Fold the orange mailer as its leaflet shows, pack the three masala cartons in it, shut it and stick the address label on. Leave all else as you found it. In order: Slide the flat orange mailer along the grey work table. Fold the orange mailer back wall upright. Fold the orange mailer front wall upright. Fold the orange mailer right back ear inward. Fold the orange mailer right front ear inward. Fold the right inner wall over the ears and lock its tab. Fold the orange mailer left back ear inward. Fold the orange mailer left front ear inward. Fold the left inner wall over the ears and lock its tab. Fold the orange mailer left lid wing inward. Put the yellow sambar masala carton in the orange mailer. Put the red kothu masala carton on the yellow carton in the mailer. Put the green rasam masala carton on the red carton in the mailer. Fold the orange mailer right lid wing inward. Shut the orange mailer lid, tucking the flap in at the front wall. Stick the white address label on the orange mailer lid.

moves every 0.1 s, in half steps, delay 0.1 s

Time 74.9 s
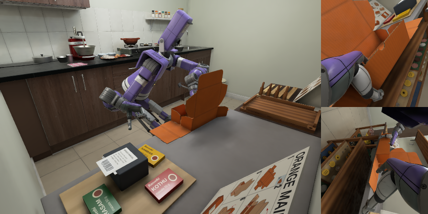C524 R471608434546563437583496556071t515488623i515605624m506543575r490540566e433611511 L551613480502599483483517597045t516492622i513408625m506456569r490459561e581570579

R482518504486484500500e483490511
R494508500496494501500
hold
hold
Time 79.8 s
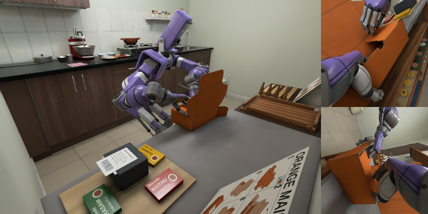C524 R534595441559573465565483574036t499526620i521577625m504578625r488578622e441593478 L551613481502599484482516597047t515492623i513405625m506456570r490459562e581570579

R497564486498510513500i500495500r500495500e490504510 Li503506501
R497558483504506510500i500499500m500495500r500495500 Lt500505500i503507501m500500504r500500504
Rm500495501r500495500 Lt500501500i503509502
R503548483511500509500m500495500r500495500 Li504510502
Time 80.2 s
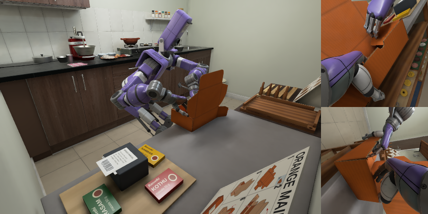C524 R533599441551572453572494569028t488530616i521575626m504572625r488573622e438593481 L551613481503599483483517597052t515498625i513404624m506456574r490460566e581570579

R503546483t527497507i500494499m500499499r500495500 L501528496i504511502
Li504512502
R503508492501500501500t527498507i500493499m500501499r500498500 Li504513502
Li504514502
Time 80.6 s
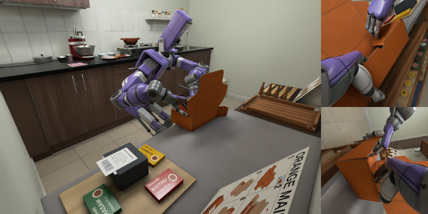C524 R533599441551572453572495569025t488532616i520575625m504569625r488568622e438593481 L551613481503599483482517597052t515497625i514404624m506456574r490460566e581570579

Rt523499505m500499500r500499500
Li504513501
Lt500499499i504514501
R497530491510500504500 Li504515501
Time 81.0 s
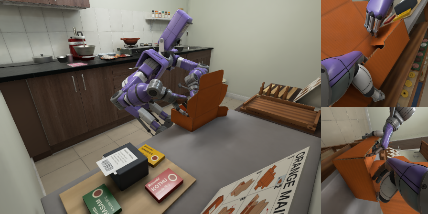C524 R533597441551571451572495569025t495530619i520572625m504569624r488566622e438593481 L551613480503598482482518597051t515497625i514406625m506456574r490460566e581570579

R490554487515502510500 L499530499
R485572482520502514500 Li504516502
R486568480520500511500
R492558480517498506500t528493509 Li504518502
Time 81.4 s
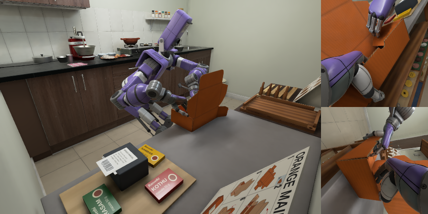C524 R531600440550574454572494569017t485538613i520572625m504569624r488566622e438593481 L551613481503598483482518597050t515496624i515406625m506456574r490460566e581570579

R496552482514498506500 Lt500501500
Li504519501
Lt500501501i504520501
hold
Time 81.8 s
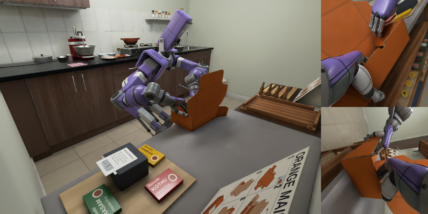C524 R531600440552573456571492570014t484541612i520573625m504569624r488566622e438594482 L551613481503598482482518597051t515497624i515406625m506456574r490460566e581570579

R502546487511502514500t527489510 Li503521501
R503538492505510523500t524487511i501497500m500501501r500502500
R506528494498518530500t524484511i501498500m500503501r500505500 Li503522500
R507520496496522532500t526483512i501499500r500506500 Li504522500
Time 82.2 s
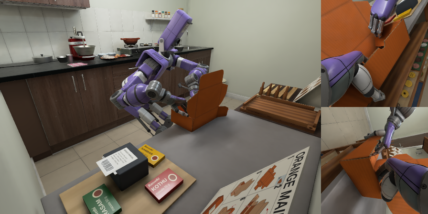C524 R531600440542576450576501565017t485538614i520572625m504570625r488568622e437590480 L551613480503598482482518597051t515498625i515407625m506456574r490460566e581570579

R506512497494522531500t530482511i501500500m500503500 Lt500499500i504523500
R504504496490522530500t533484509
R508484500486520525500t515496502
R508478506486522525500t503500500 L497530503
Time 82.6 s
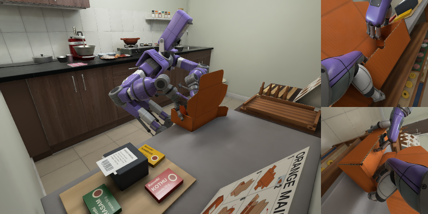C524 R531599440517577438583522551038t517520625i521574626m504572625r488573622e439581473 L552613480503598482482519597050t515498625i515408625m506456574r490460566e581570579

R506482503487518521500t498498500i500501500m500504500r500504500 L497528503i503522500
R501490499494506508500t497492500i500508500m500509500r500509500 Lt500499499
R497498494504496496500t498486500i499515499m500514500r500513500
R494502491509494492500i499516499r500512500 Lt500499500
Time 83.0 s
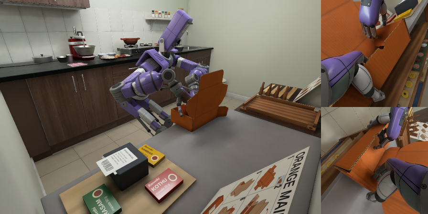C524 R531596440508575434584530545053t515513625i521582626m504581625r488581622e442577470 L552613480503598482482518597049t515497624i515409625m506456574r490460566e581570579

R494504491509492492500i499513499 Li503522500
R494504491506492492500i500507499
R494504491506492492500 Li504523501
R494504491507492493500i501500500
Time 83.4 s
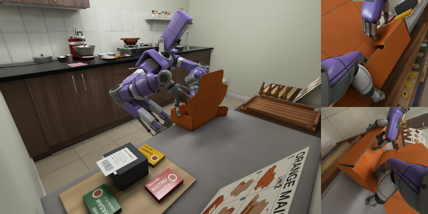C524 R530596439516577439583522551069t515506625i520595624m504587625r488588622e440580472 L552613480503598482482518597049t515497624i515409625m506456574r490460566e581570579

R494502491507492493500i501497501
R494502491507492493500i501495501 Li503522500
R494502491507494493500i501494501
R499504493504496496500i501493501 L496530504
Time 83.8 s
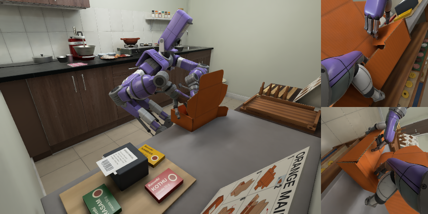C524 R529596438523579444581516556069t514506625i521594625m504587625r488588622e439583474 L552613480503598482482518597049t515497624i515409626m506456574r490460566e581570579

Ri501493501
Ri500493501 L496528504
Ri500493501 Li503522499
Ri500493500
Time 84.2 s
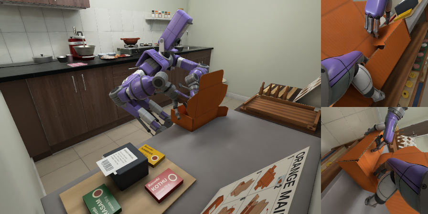C524 R529596438525580445581514557067t514506625i521589626m504587625r488588622e439583474 L552613480503598482482518597049t515497624i515409626m506456574r490460566e581570579

Lt499500500
Ri500494500
hold
R501504499500498497500t501503500i500498500m500496500r500496500
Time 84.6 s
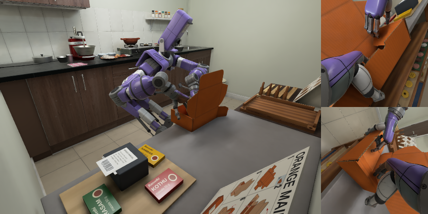C524 R529596438525580445581514557066t514506625i521587625m504587625r488588622e439583474 L552613480503598482482518597049t515497624i515409625m506456574r490460566e581570579

R506510497503490489500t501504500i500499500m500495500r500495500
R509514497507484482500i500501500r500495500e494520514
R511516497509482477500t500501500i500499500m499500500r500496500e497526517
R513518499509482477500t500505500i500495500m500499500r500496500e503526514
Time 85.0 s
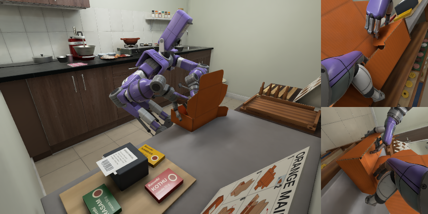C524 R531598438540578451576502565060t515510625i521587625m504583625r488583622e438587477 L552613480503598482482518597049t515497624i515409625m506456574r490460566e581570579

R514522500511482480500t500505500
R511526500510486487500t500506500i500495500m500498500r500497500
R506528497503496497500t500506500i500495500m500496500r500496500
R500524497496504504500t500505499i500495500m500496500r500495500
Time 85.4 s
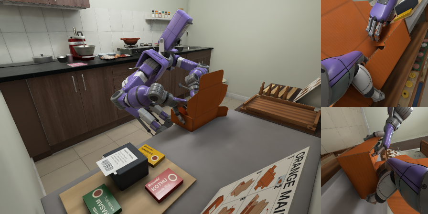C524 R534603439551576460569491572050t515516625i521581625m504581625r488579622e439591479 L552613480503598482482518597049t515497624i515410625m506456574r490460566e581570579

R496518496493508507500t500505499i500495500m500496500r500495500
R494514494496506507500t500505500i500495500m500496500r500495500
R493508493500502503500t500504500i500495500m500496500r500496500 Lt500500499i502521499
R492502491t500504500i500494500m500496500r500497500
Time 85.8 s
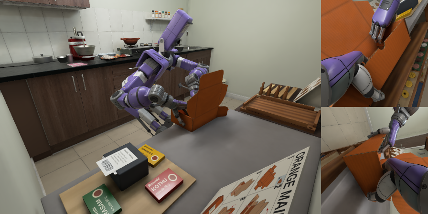C524 R533605438547577456572496569039t515522624i520577625m504576625r488572622e438591480 L552613480503598483482518597049t515497624i515409625m506456574r490460566e581570579

R492500491503498497500t500505499i500493499m500496499r500497500
R494498491503496497500t500506499i500491499m500496500r500497500 L497528506
Rt500507499i500490499m500496500r500497500 Lt500500501
Rt500507499i500491499m500496500r500497500 Li503522500
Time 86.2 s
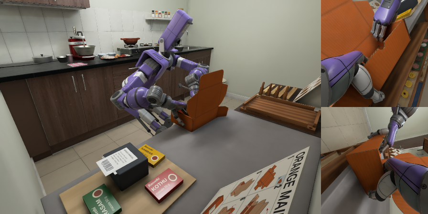C524 R531605437549577458571494570029t516528623i521574625m504571625r488569622e438592480 L551613480502598483482517597049t515497624i514409625m506456574r490460566e581570579

Rt500507498i500490498m500495499r500497500
Rt501507498i500490498m500495499r500496500
Rt501507498i500489498m500495499r500496500 Lt501500500
Rt501507499
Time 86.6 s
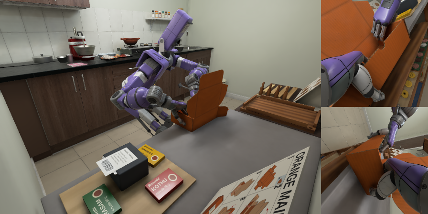C524 R532605437549577458571494570019t516534622i521570625m504567625r488565622e438592480 L551613480502598483482517597050t515497624i514409625m506456574r490460566e581570579

Rt500508498i500489498m500495499 Lt501500500
R500498497t501509497i500488497m500495499r500498500 Lt501500500i504522501
Rt501511497i500486497m500494499
R500498497t501512496i499485496m500493498r500498500
Rt501514495i499485496r500496499
R500498497t501516495i499484496m500492498 Li503522500
Rt501517494i500483496
Rt501519493i500483495m501492497
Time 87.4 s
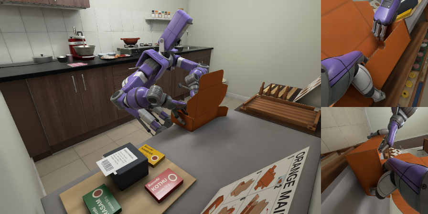C524 R532605437549577458571494571016t516535623i522568626m504565626r487561622e438592480 L552613480503598483482518597050t516497624i515409626m506456574r490460566e581570579

Rt501521492i499481495m501491497r500496499
hold
Rt501523491i499480494 Li503521499
Rt502524490i499480493m500490496
R500498497
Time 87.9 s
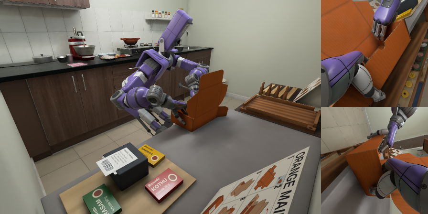C524 R532605437549577458571494571016t516535623i521567626m504565626r487561622e438591479 L552613480503598483482518597050t516498624i515409625m506456574r490460566e581570579

R500496497
Lt501499500
R500494497
R501492499t501526489i500481494m500490497r501496499 Lt500499500
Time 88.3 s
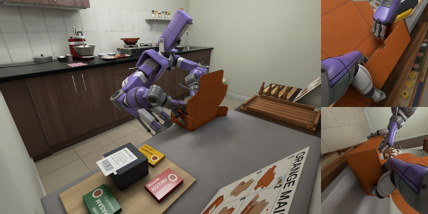C524 R531605437548577458571494570011t517536623i520563625m504562625r487560622e438591479 L552613480503598483482518597049t517497624i515410625m506456574r490460566e581570579

R501490499
hold
Rt500525488i499489496m500494498r500496499
hold
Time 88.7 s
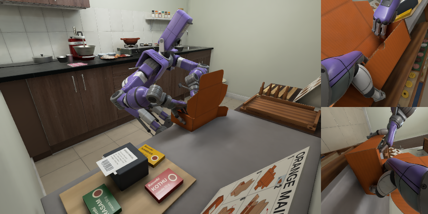C524 R531604437548577458571494570004t517539623i521557625m504558625r487558622e439591479 L552613480503598482482518597049t517497624i515410625m506456574r490460566e581570579

Rt500526488i499488496m500493498 Li503520500
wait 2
R504498501
R503502500t498520491i499492497m501495498
R503504500t498517493i499494498m501496498
R503506500t497514494i500496498m501497498r500497499 Li503519501
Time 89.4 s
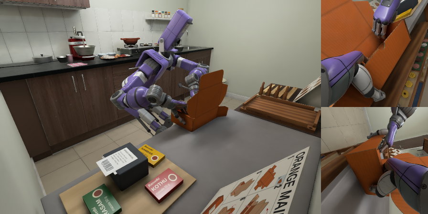C524 R531604437549577458571494570004t517538623i520557625m504558625r487558622e438591479 L552613480503598483482518597049t517497624i515410625m506456574r490460566e581570579

R503508500t497512495i500497499m500498499r500498499 Lt500501500
R503510500t497511496i500497499
Rt498510496i500498499
Rt498509497m500498499
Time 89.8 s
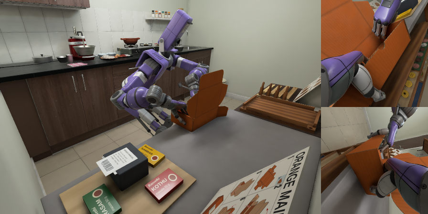C524 R531605437549576458571494570005t515538623i521558625m504558625r487558622e438592480 L551613480503598483482518597050t517498624i515410626m506456574r490460566e581570579

Ri500498500 Li502519500
Rr501498500
Rt499513495i500497499 L496522504t500502500i502517501
Rt501522491i500491497m500495498r501497499 L496486504t499502500i503516501
Rt502527487i499488495m501493497r500495498 L494446503i503516501
R503506500m501492497 L494426500t498501500i501503500e500442486
Ri499487495 L496434501i499487499e501436490
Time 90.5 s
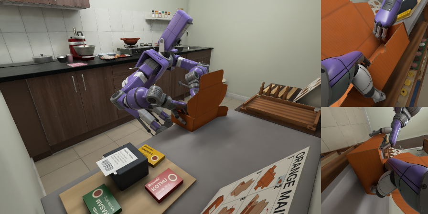C524 R532605437549576458571494570004t515540622i521558625m504559625r487559622e438592480 L551605480502599487482513598044t516499624i517424627m506456574r490460566e581563578

Rr501494498 L499442501t499500500i498484499e501440496
Rm500491496 L497448500i498487499e500452497
L497470500
hold
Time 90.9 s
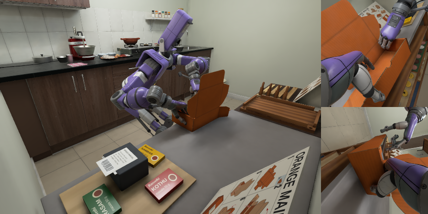C524 R532605437549576458571494570003t515540622i520559625m504559625r487559622e439592480 L550594481502599488482512598052t515500624i515408626m506456574r490460566e581553577

hold
hold
L500500500
hold
L500498503
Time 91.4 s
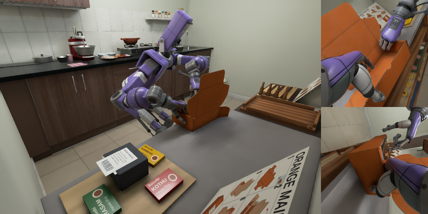C524 R532605437549576458571494571003t515540622i520559625m504559625r487558622e439592480 L550593481502599488483512598053t515500624i515407626m506456574r490460566e581553577

hold
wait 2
R501506501 L503500500
R507506504 L507500501 B499499499
R514506506 L511500506 B497497498
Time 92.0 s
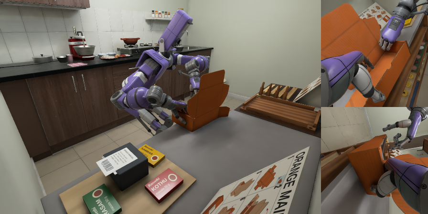C524 R532605437549576458571494570003t515540622i520558625m504558625r487558622e439592480 L550593481502599488483512598053t515500624i515407626m506456574r490460566e581553577

R520506509500498500500t503525488 L517502509500498500500 B495495496
R525506511 L523500511 B494493495
R531506514501498501500 L528500517500498500500 B493492494
R537506517503496500500 L532500519500496500500 B492491493
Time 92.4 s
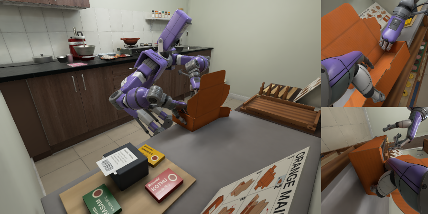C524 R532605437549576457571494570003t515540622i520559625m504558625r487558622e435591476 L550593481502599488483512598053t515500624i515407626m506456574r490460566e581554578

R541506519 L537502520 B491490492
R542506520501498501500 L537500520500498500500 B490489491
R547506522500496500500 L541500524500496500500 B490488491
R547506522500496500500e516476476 L539500523e517494531 B490488491
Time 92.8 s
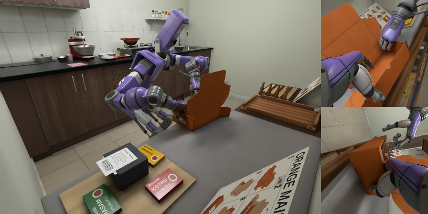C524 R532605437549576458571494570003t515540622i520559625m504558625r487558622e431588470 L550593481501599487483513598053t515500624i515407626m506456574r490460566e579555579

R547506522501496501500 L542502523501496499500 B490488491
R544506522 L539502523 B490489491
R542506520500498500500 L537500520500496500500 B490489492
R537506517500496500500 L534500517 B491490493
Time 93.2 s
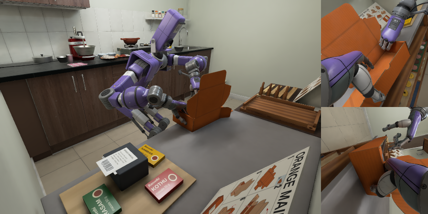C524 R532605437549576458571494570003t515540622i520559625m504558625r487558622e426582463 L550593481502599488483512598053t515500624i515407626m506456574r490460566e576554580

R532506516 L531500517501498501500 B492491493
R528506514 L527500516501498501500 B494493494
R523506511500498500500 L520500511500498500500 B495495496
R517506509 L516502507 B496496497
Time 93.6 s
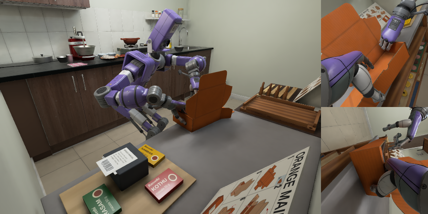C524 R532605437549576457571494570003t515540622i520559625m504558625r488558622e423577458 L550593481502599488483512598053t515500624i515407626m506456574r490460566e574555581

R508506506
R503506503 L504500501
hold
hold
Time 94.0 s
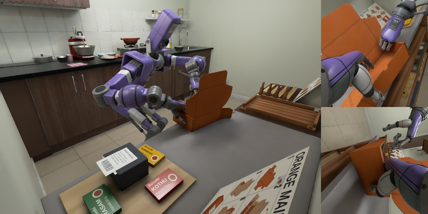C524 R532605437549576457571494570003t515540622i520559625m504558625r488558622e422576457 L550593481502599488483512598053t515500624i515407626m506456574r490460566e573555581

hold
R497500491500496500500 L508502503499494501500t500498500
R496498482500494500500 L516504507496488504500t500497500i500501500
R493498473500492500500 L517504509497484506500t500490501i500509501m500500499r500500498
